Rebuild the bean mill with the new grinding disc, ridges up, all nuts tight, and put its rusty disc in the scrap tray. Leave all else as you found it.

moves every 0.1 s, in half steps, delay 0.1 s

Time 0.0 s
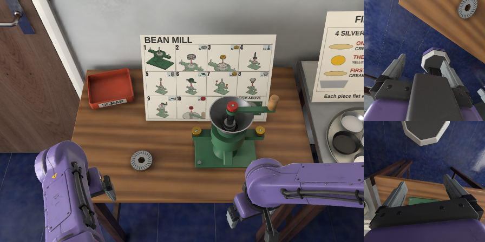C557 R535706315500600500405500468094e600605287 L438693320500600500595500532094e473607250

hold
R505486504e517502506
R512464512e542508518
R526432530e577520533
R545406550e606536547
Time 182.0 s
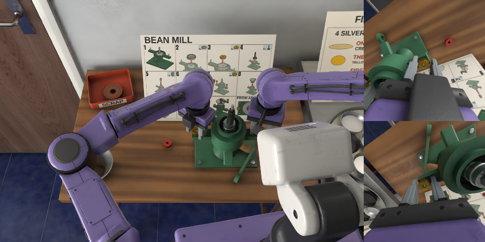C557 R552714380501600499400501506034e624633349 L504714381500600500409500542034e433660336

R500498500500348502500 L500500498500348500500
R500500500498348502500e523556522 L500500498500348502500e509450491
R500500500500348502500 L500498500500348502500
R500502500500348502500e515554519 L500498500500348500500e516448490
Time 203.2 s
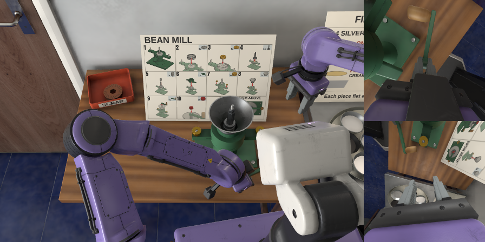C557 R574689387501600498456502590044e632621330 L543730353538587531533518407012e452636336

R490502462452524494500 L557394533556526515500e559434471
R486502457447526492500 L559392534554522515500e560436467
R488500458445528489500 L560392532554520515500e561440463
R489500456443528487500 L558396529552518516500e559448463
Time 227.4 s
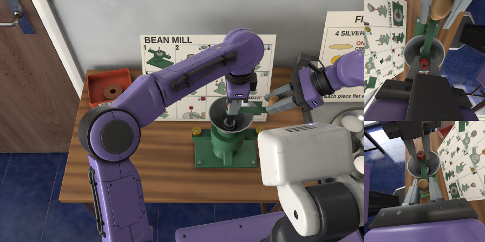C557 R550679380423564502502500600026e649631319 L527681381500600500477500403026e460626330

L498500500502652500500e474558538
L498500500502652500500
L498500500500652500500
L498500502500652500500e486564534
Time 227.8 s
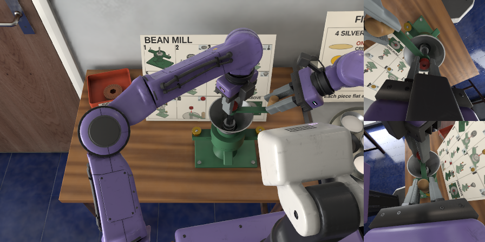C557 R550679380423564501502500600026e649631319 L527682381500600500409500458026e456635336

R498500500 L498500500500652500500
L498500500500652500500
L498500500500652500500e502564529
L500500500500652500500
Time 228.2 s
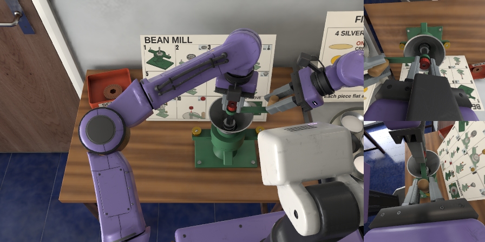C557 R550679380423564501502500600026e649631319 L527682381500600500410500544026e455646341

L500502500500652502500e514566527
L500500500500652502500
L498500500500652500500
L498500500500644500500e520558517
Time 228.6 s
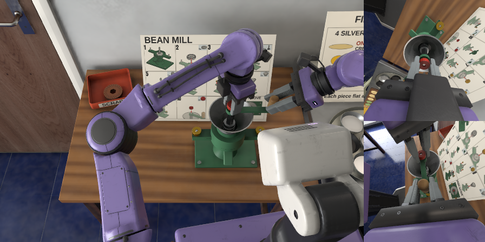C557 R550679380423564501502500600026e649631319 L527682381500600500479500598026e457657345

L500500500500602500500
hold
L500500500
L500500500500504500500
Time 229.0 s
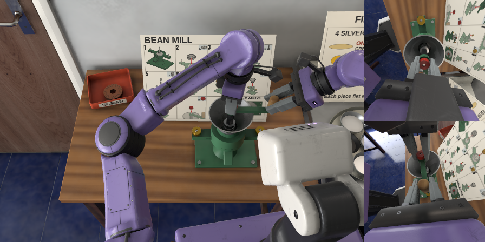C557 R550679380423564501502500600026e649631319 L527682381500600500534500594026e459662347

hold
hold
hold
L500500498500450500510
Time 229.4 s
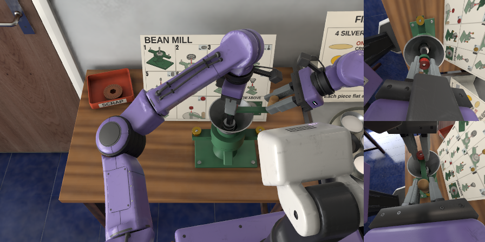C557 R550679380423564501502500600026e649631319 L527682381500600500535500594026e459662347

L500500498500400500508
L500498500502362500500
L498498500502350500500e485438481
L498498500500348500500
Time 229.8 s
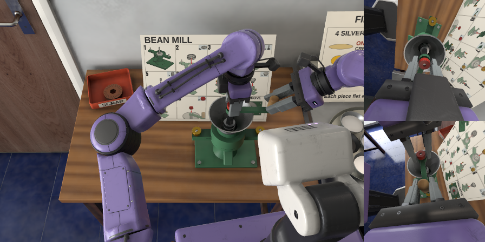C557 R550679380423564501502500600026e649631319 L528682381499600500469500595034e457654345

L498500500500348498500
L498500502500348498500e494438475
L500498500500348500500
L500498500500348500500e505440470
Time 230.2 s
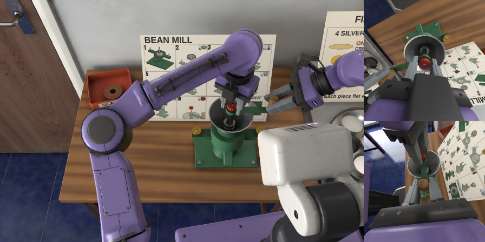C557 R550679380423564501502500600026e649631319 L527682381500600500406500535034e456643340

L500498500500348500500
L498500500500348500500e509442467
L498500502500348500500
L498498500502348500500e518444464
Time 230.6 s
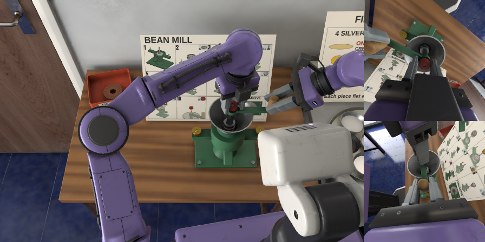C557 R550679380423564501502500600026e649631319 L527682381500600500415500448034e457632335

L500498500502348500500
L498498500500348500500
L498500500500348498500e533448459
L498500502500348498500
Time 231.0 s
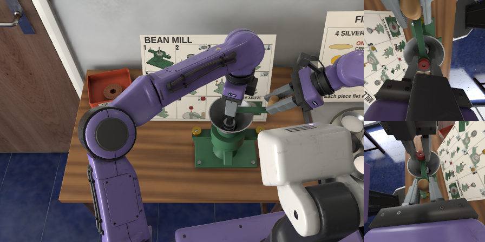C557 R550679380423564501502500600026e649631319 L528682381500600500488500401034e462623328

L498500500500350500500
L498498502500348500500e545458459
L500498500500348500500
L500498500500348500500
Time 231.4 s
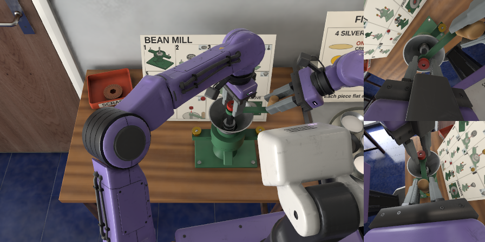C557 R550679380423564501502500600026e649631319 L527682381500600500570500428034e470615321

L500500500500348500500
L498500500500348500500e555476460
L498500502500364500466
L498500500500448500500
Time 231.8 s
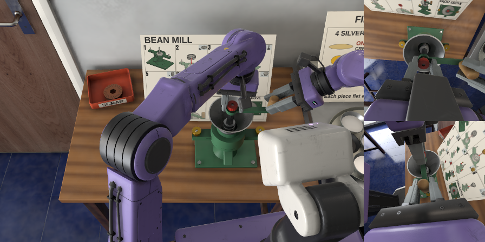C557 R550679380423564501502500600026e649631319 L527682381500600500600500508027e479611314

L500500500500544500500
L500500500500618500500
L498500500500646498500
L500500500500652498500e438532545
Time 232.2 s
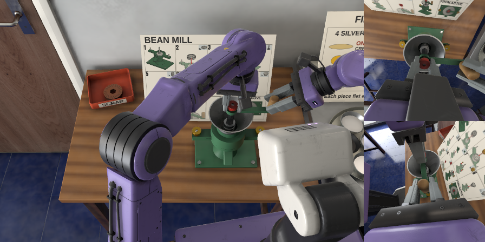C557 R550679380423564501502500600026e649631319 L527682381500600500594501467026e475612317

L500500500500652500500
L500500500500652500500
L500500500498652500500e450544547
L500500500498652500500
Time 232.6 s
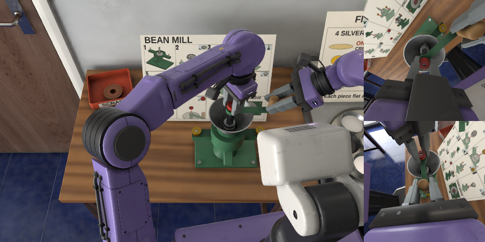C557 R550679380423564501502500600026e649631319 L527682381500600500533501405026e466619324

L500500500498652500500
L500500500500652500500e465556543
L500500498500652500500
L500500498498652500500
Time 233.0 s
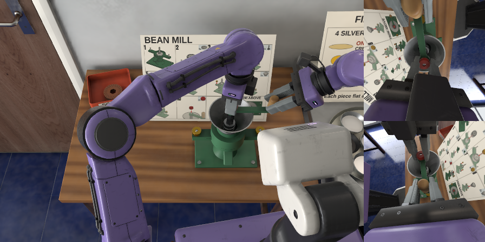C557 R550679380423564501502500600026e649631319 L527682381500600501446500416026e459627331

L500500498498652500500e480560539
L500500498498654500500
L500500498498654500500e486566538
L500500498500652500500
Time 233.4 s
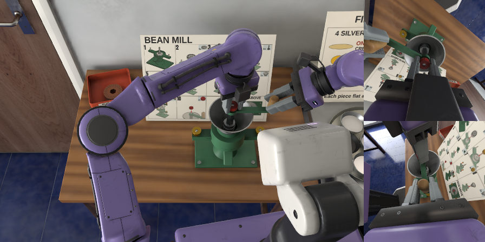C557 R550679380423564501501500600026e649631319 L527682381500600500401500490026e456638338

L500500500500652500500e497566532
L500500500500652500500
L498500500500652500500e504568527
L498500500500652500500
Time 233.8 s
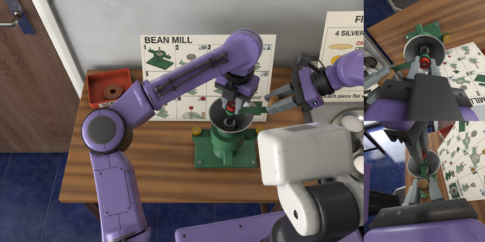C557 R551679380423564501502500600026e649631319 L527682381500600500430500571026e456648343

L498500500500652500500
L498500500500652500500e515564521
L500500500500644500500
L500500500500602500500
